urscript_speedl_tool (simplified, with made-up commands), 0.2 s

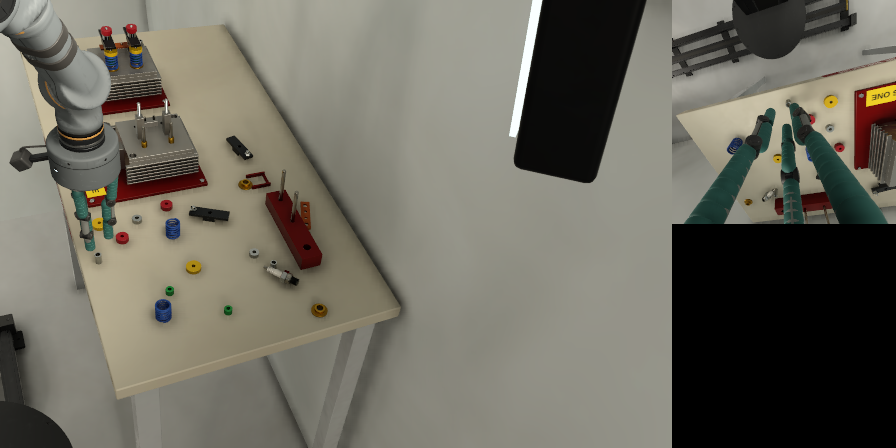R -271 878 805, 0 100 -1, -80 1 60, 27. Base. Camera 1808, 10 70 71, 99 -15 0

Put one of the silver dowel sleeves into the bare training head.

speedl(in_tool([-0.020, 0.025, 0.088, -0.02, -0.04, -0.06]), a=5)
rq_move(200)
set_base([0.000, 0.000, 0.00])
